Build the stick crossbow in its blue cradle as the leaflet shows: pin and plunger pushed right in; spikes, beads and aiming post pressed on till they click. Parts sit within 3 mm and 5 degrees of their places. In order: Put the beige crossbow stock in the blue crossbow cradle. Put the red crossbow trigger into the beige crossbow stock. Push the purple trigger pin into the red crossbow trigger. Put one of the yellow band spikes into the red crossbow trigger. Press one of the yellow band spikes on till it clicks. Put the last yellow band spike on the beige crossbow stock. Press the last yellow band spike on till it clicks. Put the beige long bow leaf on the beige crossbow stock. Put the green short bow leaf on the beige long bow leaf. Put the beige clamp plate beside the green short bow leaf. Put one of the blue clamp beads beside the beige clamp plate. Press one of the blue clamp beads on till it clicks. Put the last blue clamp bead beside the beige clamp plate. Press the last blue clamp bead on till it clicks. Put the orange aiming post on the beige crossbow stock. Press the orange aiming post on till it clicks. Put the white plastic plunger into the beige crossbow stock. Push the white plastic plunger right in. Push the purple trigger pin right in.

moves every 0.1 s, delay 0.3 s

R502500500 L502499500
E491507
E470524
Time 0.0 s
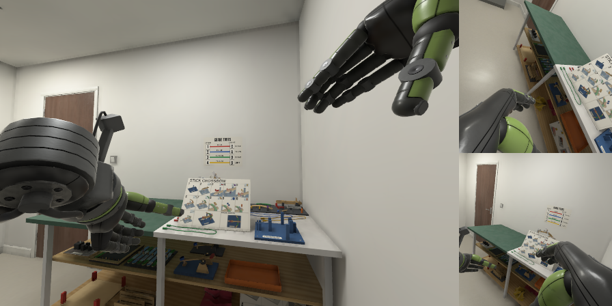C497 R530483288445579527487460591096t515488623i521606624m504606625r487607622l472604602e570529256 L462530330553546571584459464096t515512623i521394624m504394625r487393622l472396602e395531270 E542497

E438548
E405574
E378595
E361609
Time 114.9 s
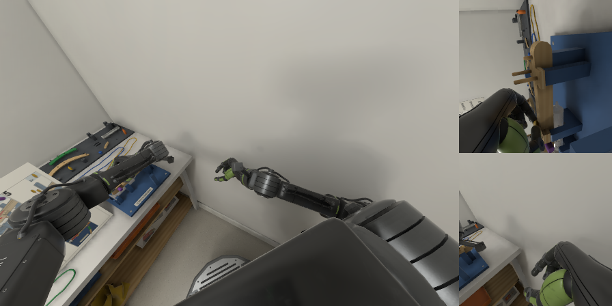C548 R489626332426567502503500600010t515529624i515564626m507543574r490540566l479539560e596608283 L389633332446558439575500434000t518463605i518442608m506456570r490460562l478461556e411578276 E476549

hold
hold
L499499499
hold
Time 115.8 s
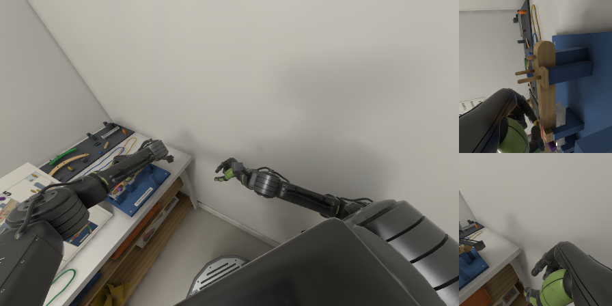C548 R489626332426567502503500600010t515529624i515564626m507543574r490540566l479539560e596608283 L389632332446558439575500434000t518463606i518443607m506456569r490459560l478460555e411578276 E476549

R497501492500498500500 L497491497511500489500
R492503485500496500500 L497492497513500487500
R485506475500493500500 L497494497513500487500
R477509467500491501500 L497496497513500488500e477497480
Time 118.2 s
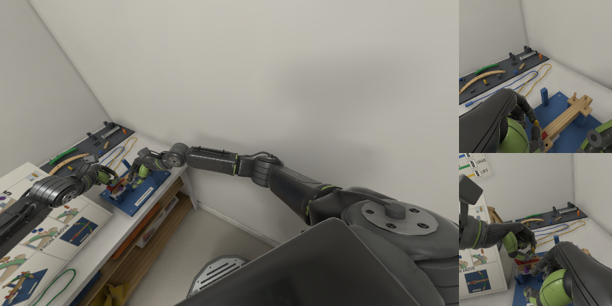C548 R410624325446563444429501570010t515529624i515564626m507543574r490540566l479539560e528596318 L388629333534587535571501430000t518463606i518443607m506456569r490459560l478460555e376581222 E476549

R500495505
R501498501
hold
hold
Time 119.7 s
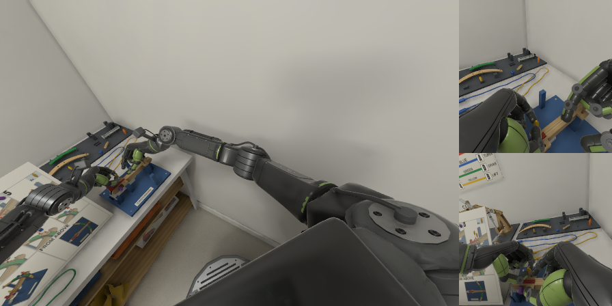C548 R404618334452562438421500561010t515529624i515564626m507543574r490540566l479539560e517589319 L388629333540582541571501430000t518463606i518443607m506456569r490459560l478460555e377582220 E476549

L501501499
hold
Li500502499
hold
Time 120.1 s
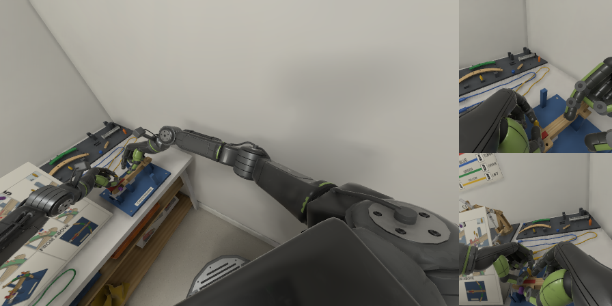C548 R404618334452562438421500561010t515529624i515564626m507543574r490540566l479539560e517589319 L387631333540582541571501430000t518463606i518443607m506456569r490459560l478460555e377583219 E476549

hold
hold
hold
hold
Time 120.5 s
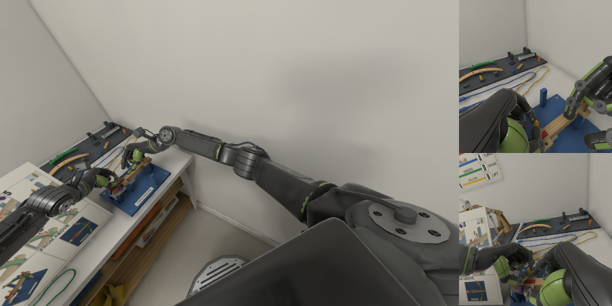C548 R404618334452562438421500561010t515529624i515564626m507543574r490540566l479539560e517589319 L388631332540582541571501430000t518463606i518443607m506456569r490459560l478460555e377583219 E476549

L502499500
hold
hold
L501500499
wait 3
Lt500499500
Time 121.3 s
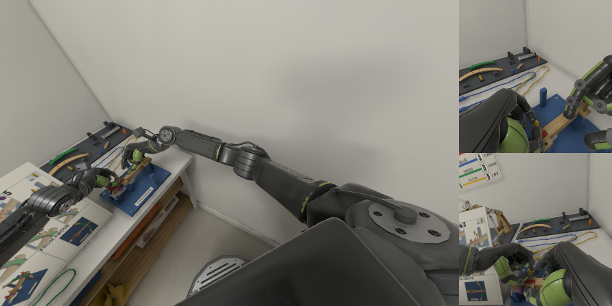C548 R404618334452562438421500561010t515529624i515564626m507543574r490540566l479539560e517589319 L388631333540582541571501430000t518463606i519443607m506456569r490459560l478460555e377583219 E476549

Lt499497501i500503501m500500506r500501506l501501505
hold
Lt500497501i500504501
R504499497 L502497499t501511501i499489500
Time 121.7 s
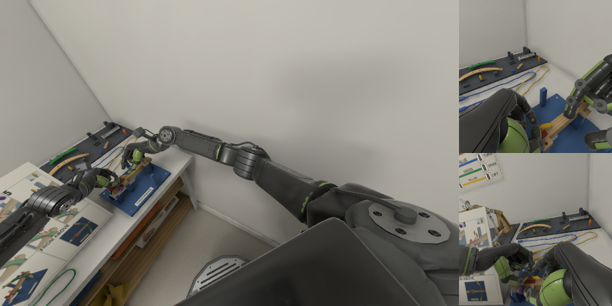C548 R404618334452562438421500561010t515529624i515564626m507543574r490540566l479539560e517589319 L388631333540582541571501430000t518462606i519444607m506456569r490459561l478460555e377583219 E476549

R507501493499500501500 L502494499
R513504487497500502500 L501491500499500502500t500510501
R520506479496500503500 L502490501496500505500t500503499
R524508473496500504500 L504489502492500508500
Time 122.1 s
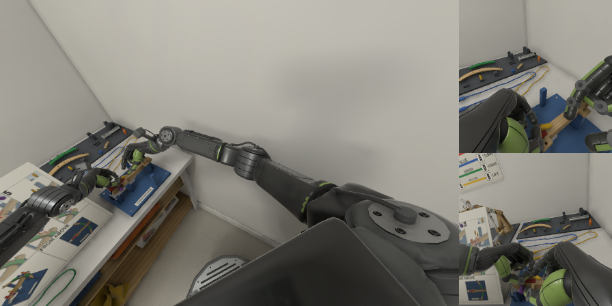C548 R405618333452561438421500561010t515529624i515564626m507543574r490540566l479539560e517589319 L388631332540582541571501430001t518465607i518441608m507456574r490460566l479461560e377583219 E476549

R524510470495499504500 L505490503489500511500t500500499
R519510467495499504500 L504490504488500513500
R511509464495500504500 L504491504487500513500e502491527
R506508463495500504500 L503491503487500513500
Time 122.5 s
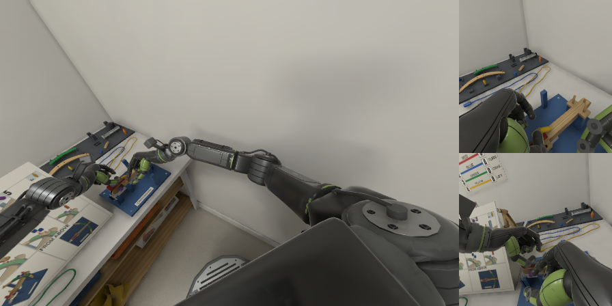C548 R413621324449556435421500561010t515529624i515564626m507543574r490540566l479539560e528596318 L388627333532588534571501430009t518470606i518435608m507456574r490460566l479461560e376581222 E476549

R504508463495499503500e508513489 L503491503487500513500
R504507469496499503500 L504492503488500512500
R503504478497500502500 L504492503490500510500
R502502487 L503494502493500507500
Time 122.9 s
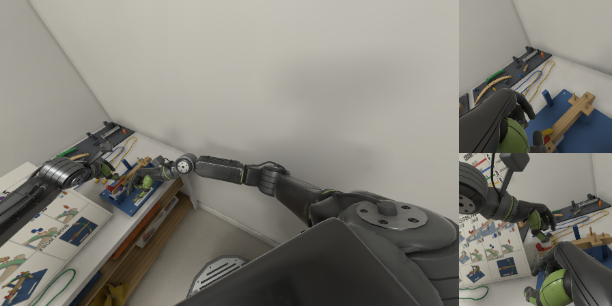C548 R417625308446548431421500561010t515529624i515564626m507543574r490540566l479539560e536605313 L388624334514598517571501430010t518470606i518435608m507456574r490460566l479461560e377578233 E476549

hold
R501498498500500501500 L501499499499500501500
hold
hold
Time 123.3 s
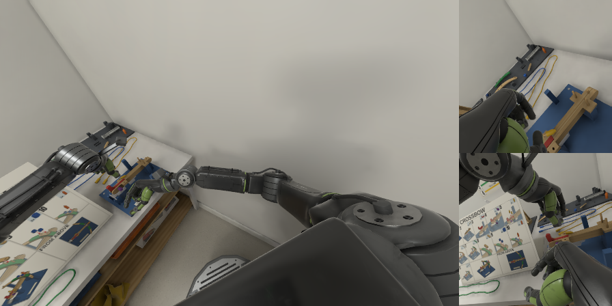C548 R417627300445544429421500561010t515529624i515564626m507543574r490540566l479539560e538609310 L389622335502600504571501430010t518470606i518435608m507456574r490460566l479461560e380576242 E476549

Lt500501501i499499502
Lt500507509i498491511
Lt501521517i497476517
Lt499533516i498468513
R501499499 Lt499529508i500474504
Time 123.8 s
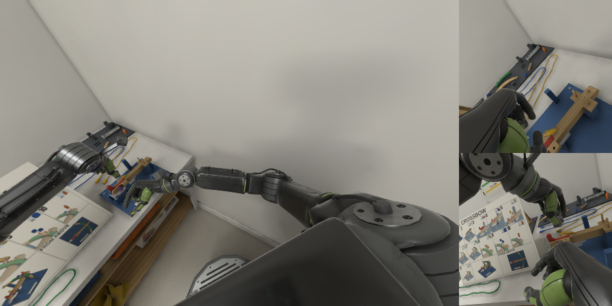C548 R417627300445544429421500561010t515529624i515564626m507543574r490540566l479539560e539609310 L389622335502600503571501430010t518471607i518435608m507456574r490460566l479461560e380576242 E476549

Lt497521499
Li501493498
Li500496499
hold
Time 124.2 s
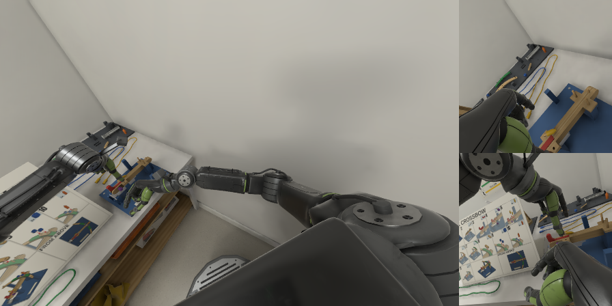C548 R417627300445544429421500561010t515529624i515564626m507543574r490540566l479539560e539609310 L389622335502600503571501430059t517503626i515401625m507456574r490460566l479461560e380576242 E476549

hold
L502498500499500501500t500492501i500505501
L502497500497501501500t500484502i500512502
L502496501496502502500t500485501i500514501
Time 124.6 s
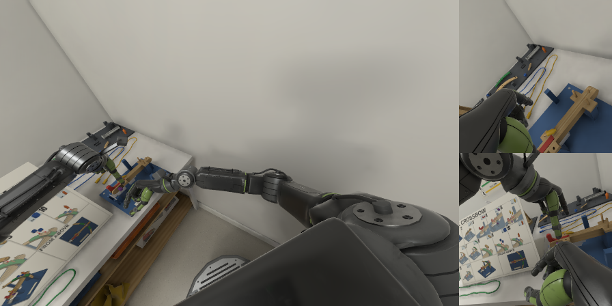C548 R417627300445544429421500561010t515529624i515564626m507543574r490540566l479539560e539609310 L389622335502600503571501430072t515512623i515394624m507456574r490460566l479461560e380576242 E476549

L503495502494502503500t500488500i500513500
L504496503491503505500t500490500i500512500
L504496504489504506500t500487500i500512500
L504499504487505507500t500488500i500512500
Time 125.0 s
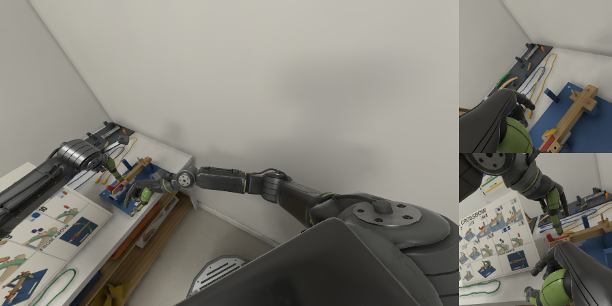C548 R417627300445544429421500561010t515529624i515564626m507543574r490540566l479539560e539609310 L389622335500600499570499429049t515497625i515408625m507456574r490460566l479461560e380575244 E476549

L504500505486505508500t500490500i500512500
L505501504486505508500t500491500i500512500
L505501504486505507500t500491500i500512500
L504502503487504506500t500491500i500505500
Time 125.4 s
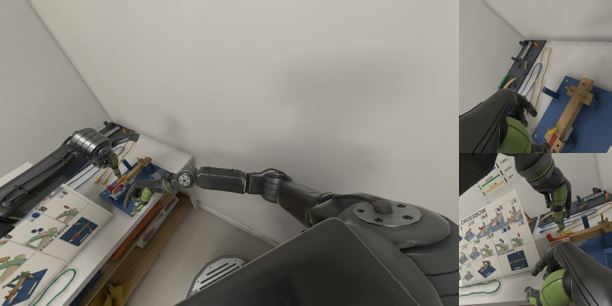C548 R417627300445544429421500561010t515529624i515564626m507543574r490540566l479539560e539609310 L390621336490598481566492425028t515483625i515423625m507456574r490460566l479461560e384573252 E476549

L504502503489504506500t500496500i500504500
L503502503490504506500t500499499
L503503503490504506500t500495498i501508498m500500499r500500499l500500499
L504504502490503506500t499500500i500501500m499500500
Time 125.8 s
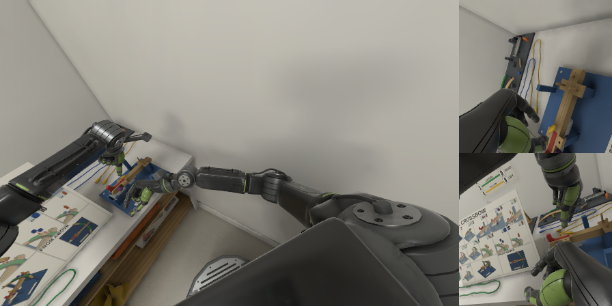C548 R417627300445544429421500561010t515529624i515564626m507543574r490540566l479539560e538609309 L390622337479591463562483423011t515472625i515435626m507456574r490460566l479461560e391571262 E476549

L504503502490503505500t500496499i500504499m500500499
L504503502490504505500t501492498i501507498m500500497r500500497l500500498
L503503502490504505500t500500501i499498500m500500501r500500501l500500501
L503503502491503505500i499495501m500500501l500500501
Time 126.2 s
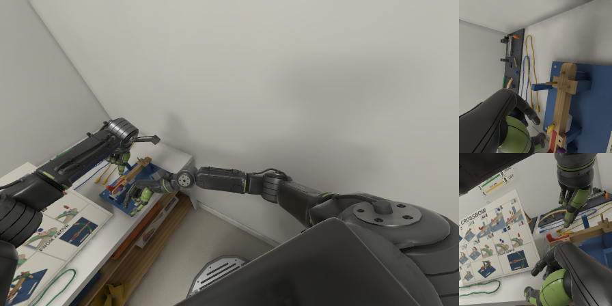C548 R417627300445544429421500561010t515529624i515564626m507543574r490540566l479539560e538609309 L391624338469582451560476423007t515470624i516439625m506456574r490460566l479461559e397570269 E476549

L503503502491503505500m500500502
L503503501493503504500t500501500
L503501501495502503500
hold
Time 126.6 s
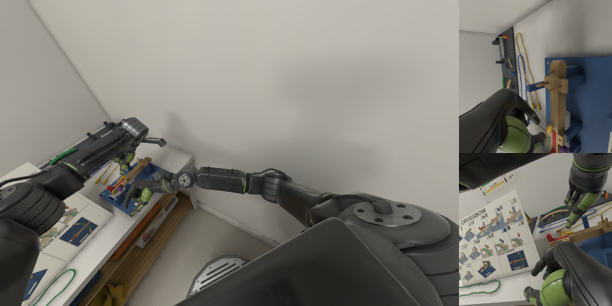C548 R417627300445544429421500561010t515529624i515564626m507543574r490540566l479539560e538609309 L392625339461571441558469425006t515469625i515439625m506456574r490460566l479461560e405570275 E476549

L501499499
hold
hold
hold
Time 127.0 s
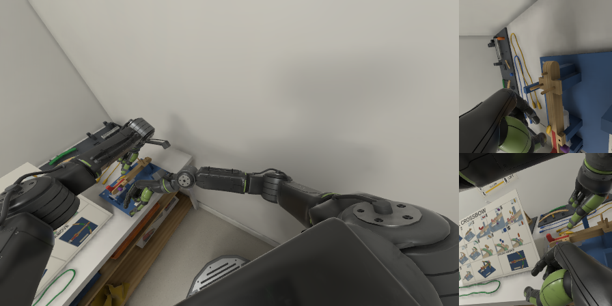C548 R417627300445544429421500561010t515529624i515564626m507543574r490540566l479539560e538609309 L392626339457566438557466425007t515469624i515438625m506456574r490460566l479461560e410570278 E476549

hold
L500501497
L500504495
L500506494
L500506494500499500500
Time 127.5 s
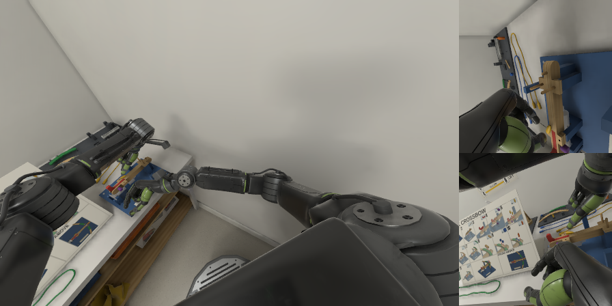C548 R417627300445544429421500561010t515529624i515564626m507543574r490540566l479539560e538609309 L392626339457566438557466425007t515469624i515438625m506456574r490460566l479461560e410570278 E476549

L500506495
L500505496
L500503496
L500502497
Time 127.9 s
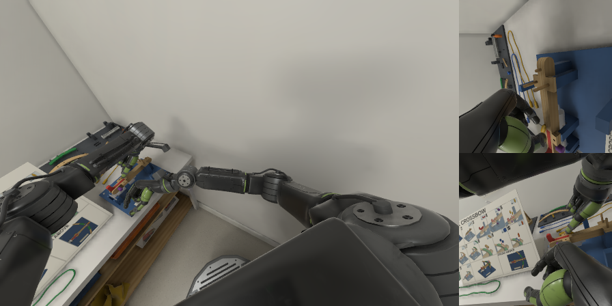C548 R417627300445544429421500561010t515529624i515564626m507543574r490540566l479539560e538609309 L392629337458566437558466426007t515469624i515438625m506456574r490460566l479461560e408572277 E476549

L501501498
hold
hold
hold
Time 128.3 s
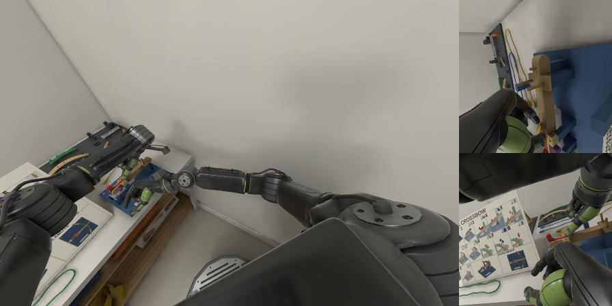C548 R417627300445544429421500561010t515529624i515564626m507543574r490540566l479539560e538609309 L391631336458566437558466426007t515469624i515438625m506456574r490460566l479461560e408573276 E476549

Lt500495500i500503500
hold
Lt500495500i501504500
Lt500495500i501504500
Lt500496500
Li500499500
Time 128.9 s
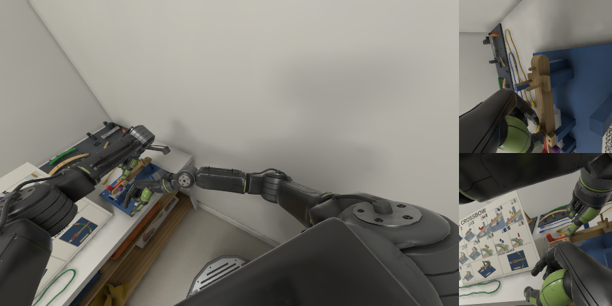C548 R417627300445544429421500561010t515529624i515564626m507543574r490540566l479539560e538609309 L392631336458566437558466426002t515465624i516440625m506456574r490460566l479461560e408573276 E476549

Lt500497499i500504499m500500499r500500499l500500499
Lt501494497i501508497m500500497r500500497l501500497
hold
Lt501493498i501508498m500500497r500500497l501500497
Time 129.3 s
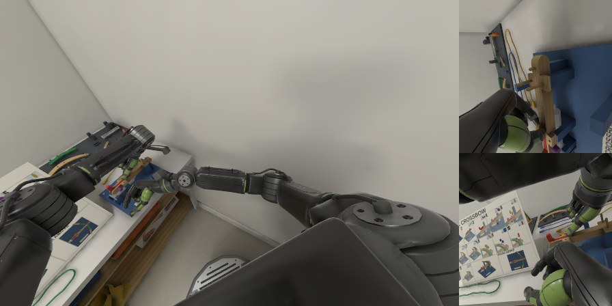C548 R417627300445544429421500561010t515529624i515564626m507543574r490540566l479539560e538609309 L392631336458566437558466426000t515463625i516441626m506456574r490460566l479461560e408573276 E476549

Li501507498m500500497r500500497l500500498
Lm500500497l500500498
Lm500500497r500500497l500500498
L500498499
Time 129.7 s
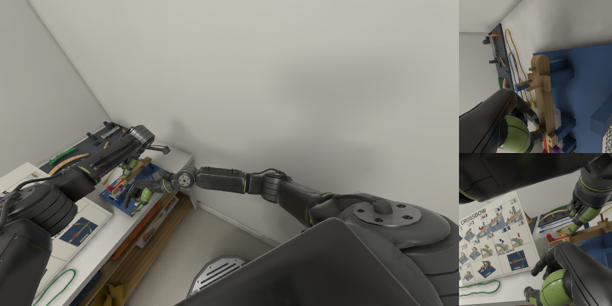C548 R417627300445544429421500561010t515529624i515564626m507543574r490540566l479539560e538609309 L392631336458566437558466426000t515462624i516443625m506456571r491460563l479461556e408573276 E476549

L500497499m500500497r499499498l500499498
L500494499501500499500
L500491499503499498500t500495499i500505499l500499499
L498489498506498496500t500496499i500504499r500499500e487493493
L498488497510496493500m500500501r500499501l500500501e480492487
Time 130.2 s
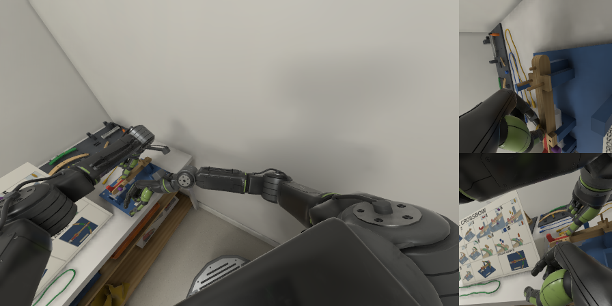C548 R417627300445544429421500561010t515529624i515564626m507543574r490540566l479539560e538609309 L391631336458566437558466426000t515462624i516443625m507456567r490460559l479460554e408573276 E476549

L497488496514495491500m500500502
L497490496515495490500
L498492495515494490500
L498494496514494490500
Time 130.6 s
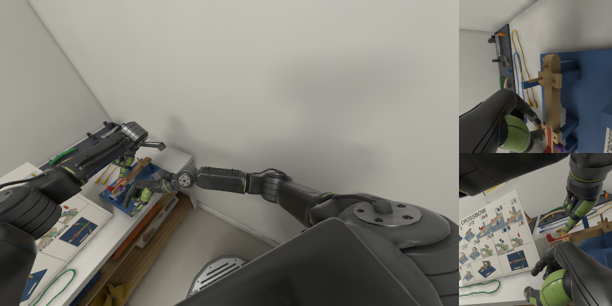C548 R417627300445544429421500561010t515529624i515564626m507543574r490540566l479539560e538609309 L391627336464574443558469425000t515463625i516443626m507456566r490459559l478459553e402570272 E476549

L498495496514495490500
L498496496515495490500
L498497495515494490500
L498497495515494490500
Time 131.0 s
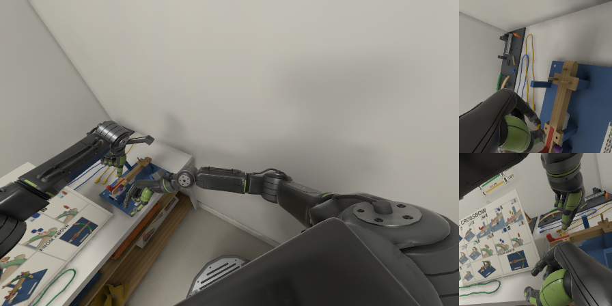C548 R417627300445544429421500561010t515529624i515564626m507543574r490540566l479539560e539609309 L390625335480589459560478423000t515463625i516443626m507456568r490459560l478460554e392571263 E476549

L498498496515495490500
L498498496514495490500
L498499495514495490500
L498499495515495490500e490506473
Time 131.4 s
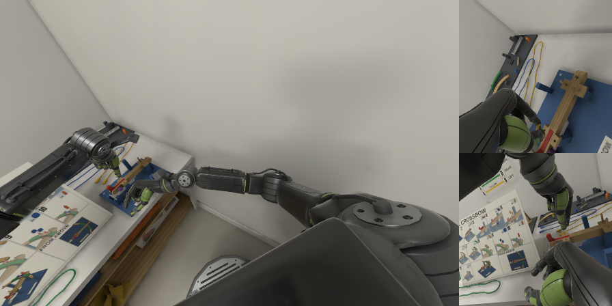C548 R417627300445544429421500561010t515529624i515564626m507543574r490540566l479539560e539609310 L390624335497598480564486424000t515463625i516443626m507456568r490459560l478460554e384574252 E476549

L498500495515495490500e491505473
L498500495515494490500e493506474
L498501495515494490500e495507474
L499501496515495490500
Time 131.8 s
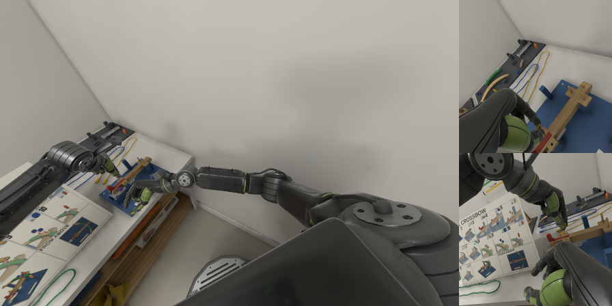C548 R417627300445544429421500561010t515529624i515564626m507543574r490540566l479539560e539609310 L389624334512599502568493427000t515463625i516443626m507456568r490459560l478460554e379577240 E476549

L499502496515495490500
L499502495515495490500
L499502495515495490500
L499502495515494490500
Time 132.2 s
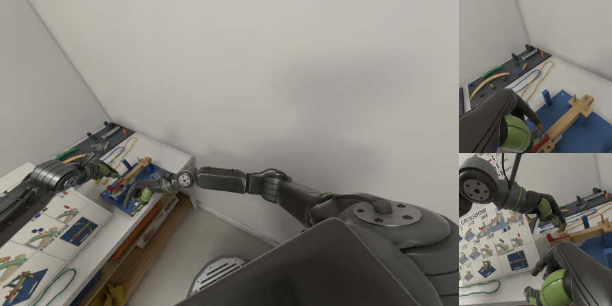C548 R417627300445544429421500561010t515529624i515564626m507543574r490540566l479539560e539609310 L388625333526593525573498431000t515463625i516443626m507456568r490459560l478460554e377580228 E476549

L499502496513495491500
L500502497510496493500
L500501498506498496500
L501499499503499499500
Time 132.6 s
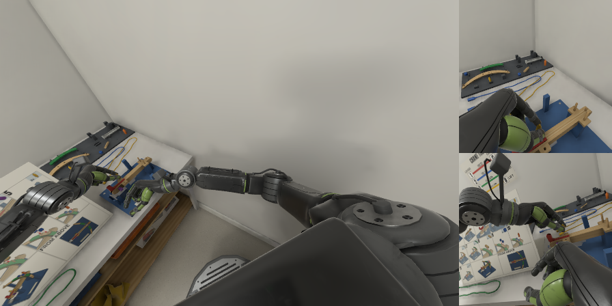C548 R417627300445544429421500561010t515529624i515564626m507543574r490540566l479539560e539609310 L388626332536580547578502437000t515463625i516443626m507456568r490459560l478460554e377583218 E476549

hold
L501499500500500500500
hold
hold
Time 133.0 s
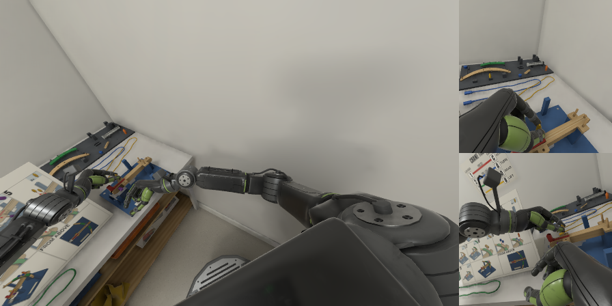C548 R417627300445544429421500561010t515529624i515564626m507543574r490540566l479539560e539609310 L387626332540572557580503440000t515463625i516443626m507456568r490459560l478460554e378586214 E476549

R501497505t500497500i500503500 L501499499
R500494513500501499500 L501500499501500500500
R499490524501503499500 L501501499
R497488532502504499500 L501501500502501500500
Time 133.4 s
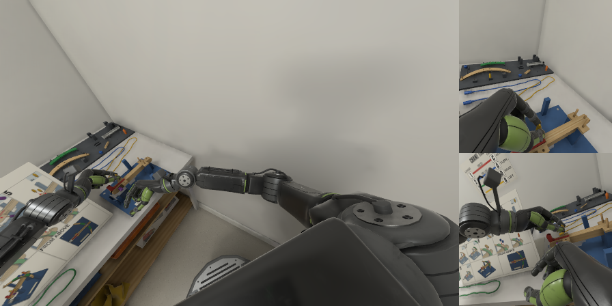C548 R417627300445544429421500561010t515529624i515564626m507543574r490540566l479539560e539609310 L387626332540572557580503440000t515463625i516443626m507456568r490459560l478460554e378586214 E476549

R496487537502504499500 L500500500
R494486537501503499500 L500500499501500500500
R491489537501502499500 L501500499
R487492535
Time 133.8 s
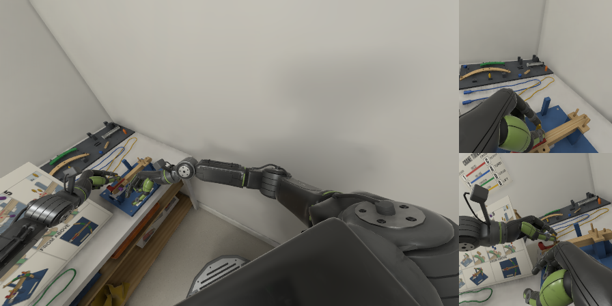C548 R416624310443546432423500564014t515526624i515567626m507543574r490540566l479539560e537606313 L387627332540571558580504440000t515463625i516443626m507456568r490459560l478460554e378586214 E476549

R485494533500501500500
R486496530
R490497523
R494497514
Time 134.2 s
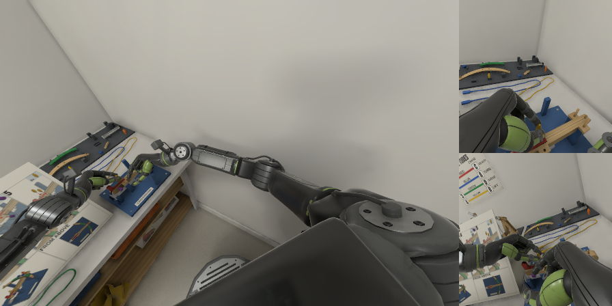C548 R412620326442547434425500566014t515526624i515567626m507543574r490540566l479539560e529600316 L387627332540571558580504440000t515463625i516443626m507456568r490459560l478460554e378587213 E476549

R498498506
hold
hold
hold
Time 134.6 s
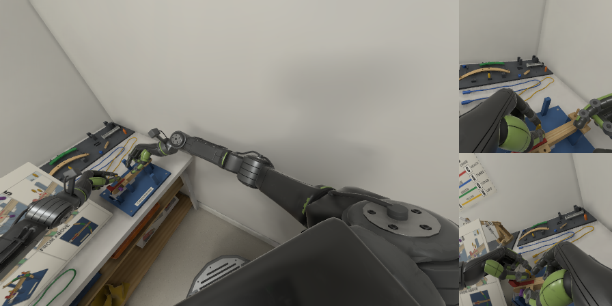C548 R407619336442547434425500566014t515526624i515567626m507543574r490540566l479539560e520595315 L387627332540571558580504440000t515463625i516443626m507456568r490459560l478460554e378587213 E476549

R496499496502501498500t500497500i500503500 L501499499
R491500492505501496500
R486500489507501495500e490489503 L501500499
R484500487508501494500e488484505
